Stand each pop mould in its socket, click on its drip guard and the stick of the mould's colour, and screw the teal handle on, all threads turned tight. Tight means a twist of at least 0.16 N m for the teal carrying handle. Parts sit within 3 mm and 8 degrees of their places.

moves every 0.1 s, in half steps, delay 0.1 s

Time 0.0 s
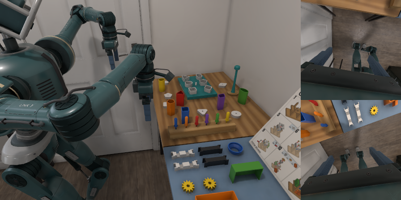C532 R489602400500600499501499400110e454557335 L447586486501600500501500400110e397532543

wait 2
L501500503500498500500
L501500507498496499500
L500500513496492498500e485510508
L500500518496488498500e480510508
L499500520496486498500e480516510
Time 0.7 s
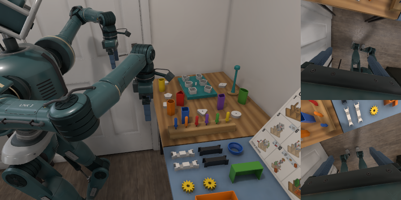C532 R489602400500600499501499400110e454557335 L447586488502600498505498400110e395533544

L499502521494486499500e478524514
L500504522492484498500e474528517
L500508522489482499500e474532517
L499510521489480499500e474538517
L498512519487480500500e477548516
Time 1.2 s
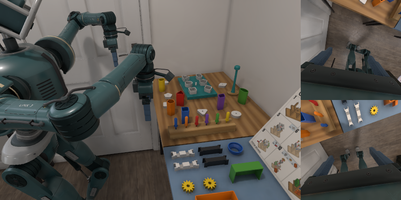C532 R489602400500600499501499400110e454557335 L447588494504599490521490403110e388540547

L498514513486482502500e481552516
L500518509484484501500e483552512
L504522502484486501500e493560510
L506522492483488503500e502566510
L507524481482492505500e509564504
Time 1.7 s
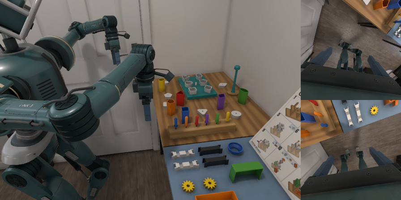C532 R489602400500600499501499400110e454557335 L447592496505597476536476410110e384556551

L508522473482496505500e521566501
L511522463482498505500e531564495
L515518454485502504500e545558489
L514516447488506506500e553552486
L515512441491510505500e560544482
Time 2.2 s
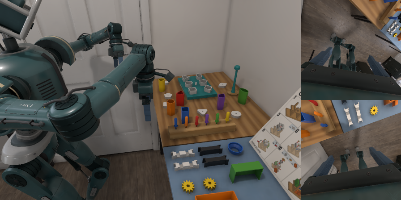C532 R489602400500600499501499400110e454557335 L450598487502592460539463416110e391573551

L515508436495512502500e567534477
L512506433496514503500e572524470
L510502434501516503500e573510468
L506500436504518500500e572500466
L503498437510518498500e573490464
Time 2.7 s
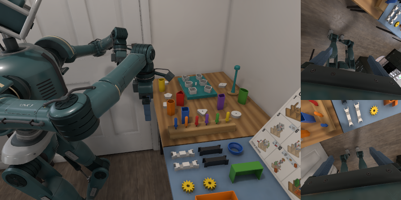C532 R489602400500600499501499400110e454556335 L454600469493591459529462412110e411582544

L503496444512518497500e569480462
L502496450515516496500e562472463
L501498456516514494500e557468461
L500498462517514493500e550464464
L499498469519512493500e547462463
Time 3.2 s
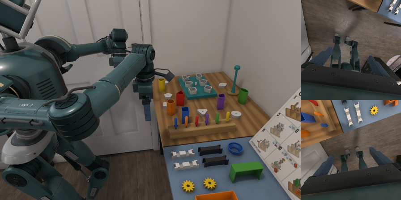C532 R489602400500600499501499400110e454556335 L455600454491596473513475404110e430576533

L501496474520510492500e541458462
L501496479518510491500e533456467
L501500485517508493500e526464473
L503500490514506493500e519468474
L503498493512504493500e515468478
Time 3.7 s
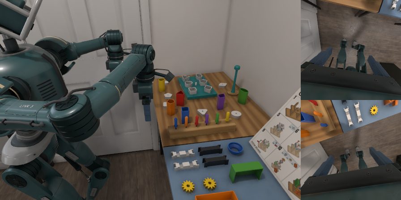C532 R489602400500600499501499400110e454557335 L455599448496600492503492400110e440565524

L502500496512502494500e511476481
L502498496509502495500
hold
hold
L500500500
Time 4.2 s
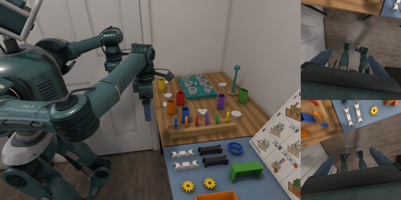C532 R489602400500600499501499400110e454557335 L456599447500600500501500400110e443559520

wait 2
B503500499
B512499496
B525498493
L504502500502500501500 B538498489
L504502500 B548497486
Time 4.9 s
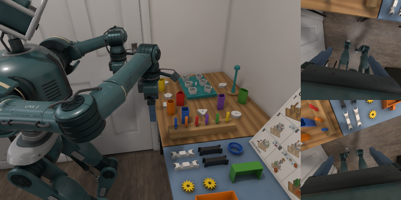C532 R496602397500600499499499400110e458557333 L463599445500600499500499400110e450559518

B555497483
B559496482
B561496482
B560496482
B555496483
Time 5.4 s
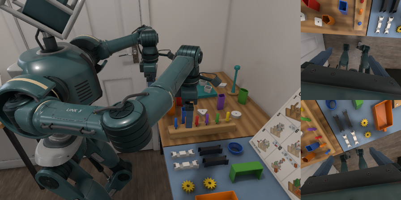C532 R527602386500600499493499400110e483557325 L497599436500600500493500400110e487559510

B547497486
B538498489
B527498492
B514499495
hold
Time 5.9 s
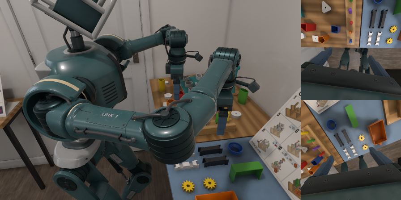C532 R547602377499600499488499401110e503557318 L520599429499600500488500401110e516559502

hold
hold
hold
hold
hold
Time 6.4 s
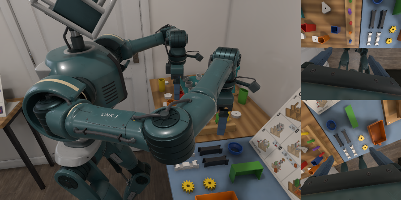C532 R547602377500600499488499401110e503557317 L520599429500600500488500401110e517559502

hold
L508518513500498500460
L516536528500498500460
L522552543500496500460
L526564549500496500463
L529570552500496500500
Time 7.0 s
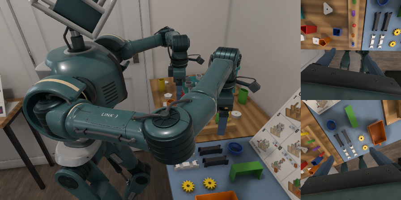C532 R547602377500600499488499401110e503557317 L523606434500600500490500400086e514563508

L531568554500494500500
L530570556500494500500
L527568551501496498500
L521566538501496498500
L513560523
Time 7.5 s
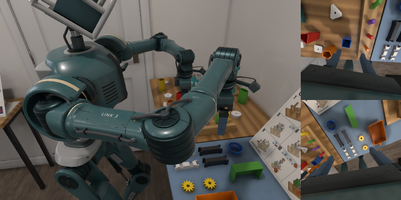C532 R547602377500600499488499401110e503557317 L531626449500600500495500400058e504572519

L507544511
L503528503
L500514500
hold
L498502499
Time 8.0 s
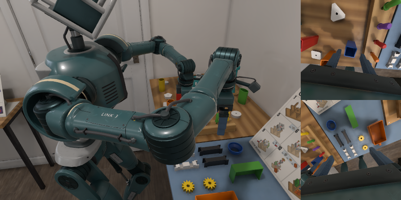C532 R547602377500600499488499401110e503557317 L533636453500600501496501400058e502576521

hold
L500500500
hold
hold
L499518502500498500500
L501536504497496501500
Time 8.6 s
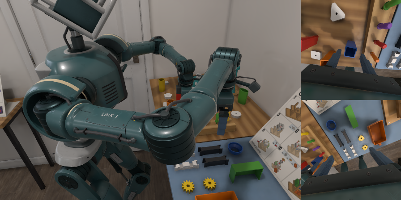C532 R547602377500600499488499401110e503557317 L533637453500600500496500400058e502576521

L501540504e498508499
L499532502500500500460
L501518498501500498460
L500508500500500500460
L500502500500500500460
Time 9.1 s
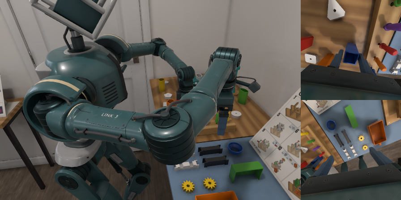C532 R547602377500600499488499401110e503557317 L533645453500600500498500400042e502579521

L500500500500500500463
hold
hold
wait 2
L503478505
L512458514
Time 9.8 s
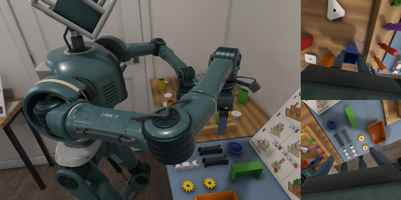C532 R547602377500600499488499401110e503557317 L533645454500600500498500400036e502579521

L532460538500498500500
L550474560500494500500
L559480572500494500500
L559482576502494501500
L554482579502494501500
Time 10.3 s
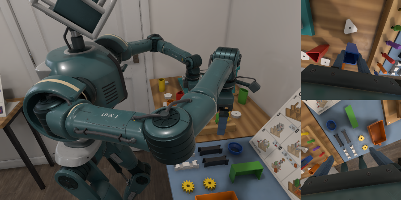C532 R547602377500600499488499401110e503557317 L544636468500600499501499400036e497574525

L549482581501494498500
L539480586501494498500
L527478591500494500500
L514478593500494500500
L505478594502494501500
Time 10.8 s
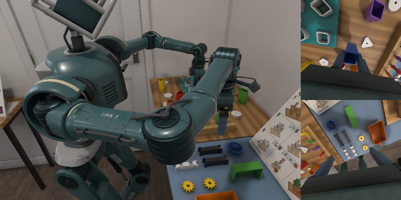C532 R547602377500600499488499401110e503557317 L554630492500600499507499400036e491572530

L499478592502496501500
L497480592502496501500
L498496577501494498500
L500514559
L500524532
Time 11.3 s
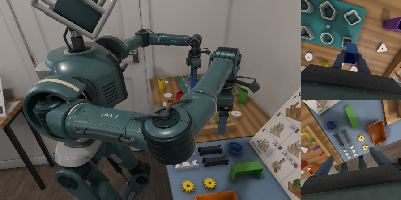C532 R547602377500600499488499401110e503557317 L553627516500600500512500401036e481569536

L499524508
L500514500
L500506500
hold
hold
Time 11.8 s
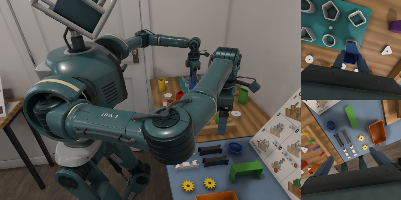C532 R547602377500600499488499401110e503557317 L553631519500600500512500401036e480570536

hold
L504502501499498502500
L505504504
L504510501e503496499
L500518500e500496500
L500522500
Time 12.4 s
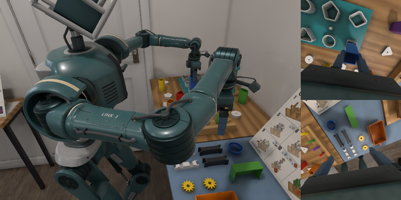C532 R547602377500600499488499401110e503557317 L554632519499600500513500401036e481570536

L500524500
L500522500
L500518500
L500512500
L500506500
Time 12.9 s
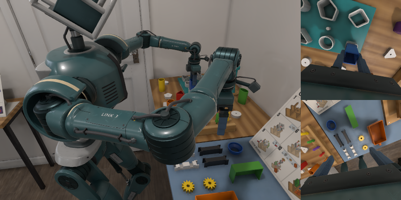C532 R547602377500600499488499401110e503557317 L554638519499600500513500401036e482571535

hold
hold
L500504500500500500515
hold
hold
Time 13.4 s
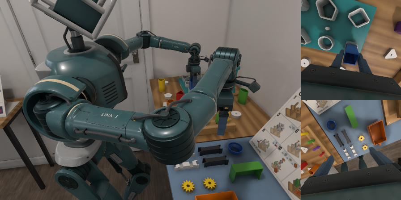C532 R547602377500600499488499401110e503557317 L554639519499600500513500401046e482571535

L500500500
hold
hold
L500472500
L499446497500498500510
L485446482500488500500
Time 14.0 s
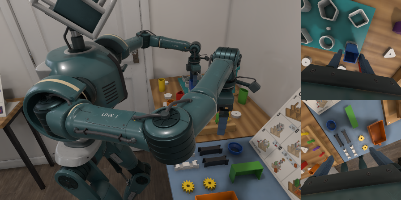C532 R547602377500600499488499401110e503557317 L554635519500600500513500401051e482571535

L471462467500476500500
L461480458500468500500
L457494452500464500500
L457502452500462500500
L457504452499462502500
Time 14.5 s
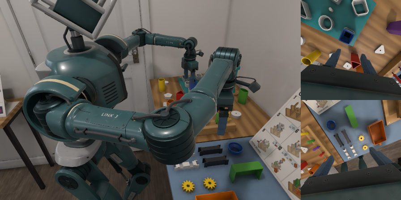C532 R547602377500600499488499401110e503557317 L545628508500600500539500408061e477569538

L457502452499462502500
L457504452500464500500
L462514456500468500500
L469526465499474502500
L483532480499486502500
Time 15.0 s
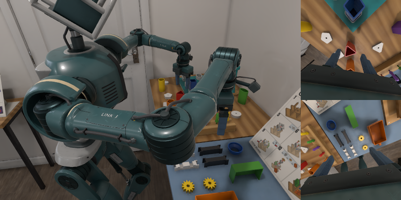C532 R547602377500600499488499401110e503557317 L534631495500600500567500426061e473569539

L494530494
L498518499
L502506501
hold
L500500500
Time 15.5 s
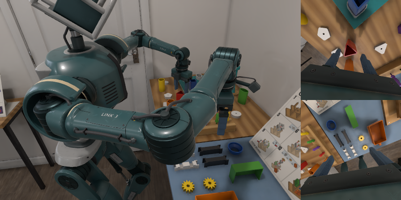C532 R547602377500600499488499401110e503557317 L533636494499600500570501428061e474570539

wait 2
L501520503501500498500
L501540503
L499542502498498499500
L502534501498498499460
L500520500500500500460
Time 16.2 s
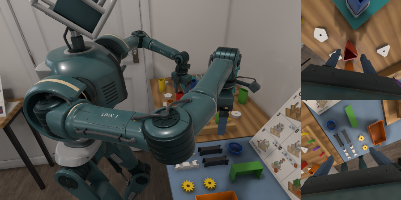C532 R547602377500600499488499401110e503557317 L533643494500600500570500429061e474571538

L500508500500502500460
L500502500500500500460
L500500500500500500460
hold
hold
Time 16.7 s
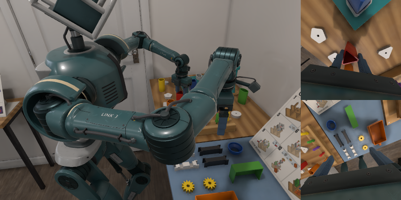C532 R547602377500600499488499401110e503557317 L533645494500600500570500428041e475571538

hold
hold
L502476507500496500500
L505452518500492500500
L512450546500482500500
L520460574500472500500
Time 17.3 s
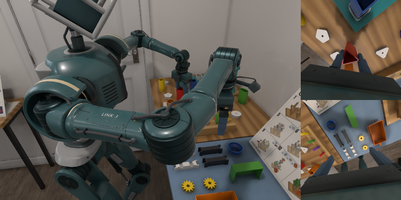C532 R547602377500600499488499401110e503557317 L533639497500600500573499432041e473570539

L524464588500466500500
L523466590502466501500
L524468592502464501500
L524470592500464500500
L524476592500466500500
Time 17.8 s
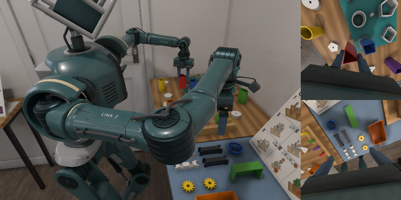C532 R547602377500600499488499401110e503557317 L539629522500600499591500459041e467567541

L526480593503466499500
L526486593503466499500
L526490595500466500500
L525492597502464501500e535500490
L526496593503466499500e540498488
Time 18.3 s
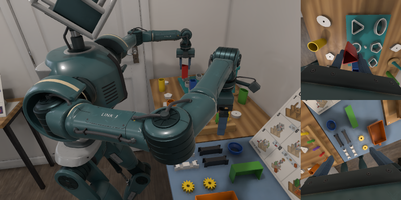C532 R547602377500600499488499401110e503557317 L545625549500600499600500492041e470568540

L522510579503472499500e542502487
L518524561503478499500
L510528533502488501500
L503526509
L500516500
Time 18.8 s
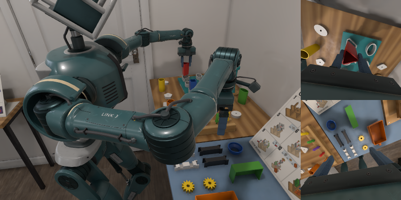C532 R547602377500600499488499401110e503557317 L549629565500600499599500512041e481569536

L500508500
hold
hold
hold
L502504501501500498500
L502510501
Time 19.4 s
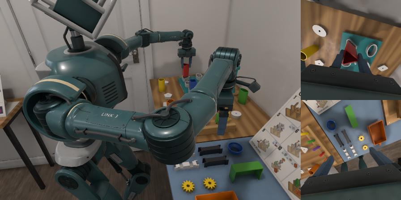C532 R547602377500600499488499401110e503557317 L550631565500600500599500512041e481569536

L500514500
L501518498
L501522498
L500524500
L500522500
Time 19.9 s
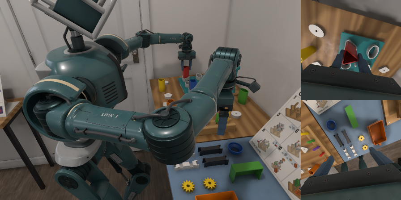C532 R547602377500600499488499401110e503557317 L550636565501600500599500512041e481571536

L500518500
L500512500
L502506501
hold
hold
